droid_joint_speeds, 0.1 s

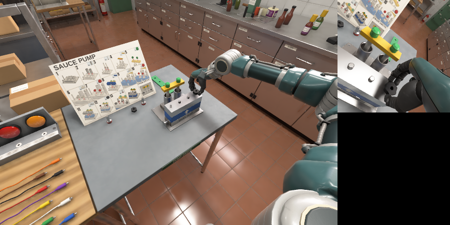R joints 83 72 -93 89 85 -43 6, 592 -375 988, 0 1 -100, 98 22 1, 27, tips 15 26 124, 24 68 126, 6 68 126, -10 40 66, -21 39 59. Torso joints 754. Base. Head -23 49. Camera 125 -36 1472, 61 -25 -75, -39 -92 0

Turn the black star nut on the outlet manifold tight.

[0.05, -0.03, -0.08, 0.34, -1.31, -0.31, 2.22, 0.89, 0.001, 0.044, -0.019, 0.001, -0.016, -0.009, 0.000, -0.011, -0.021, 0.001, 0.000, -0.011, 0.000, 0.000, 0.000, 0.000, 0.000, 0.000, 0.00, 0.00, 0.00]
